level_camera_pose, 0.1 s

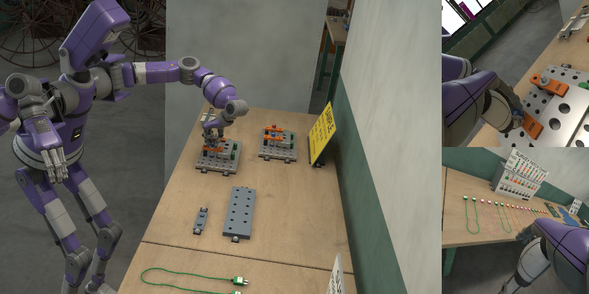R -402 636 988, 0 100 0, 64 0 -77, 96, tips 15 -12 123, 21 106 124, 4 106 125, -13 107 122. L 29 866 1605, 0 100 0, 84 0 -54, 10, tips 15 -34 124, 23 -57 124, 6 -60 125, -11 -43 55. Base. Camera 954, 3 48 88, 100 -7 0
R400659497500600500564500423096t500500500i500500500m500500500r500500500 L507716651500600500584500446010t500500500i500500500m500500500r500500500 B500500500

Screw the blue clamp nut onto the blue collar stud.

R399659497 L507716651500600500586500448010t500501500i500499500m500499500
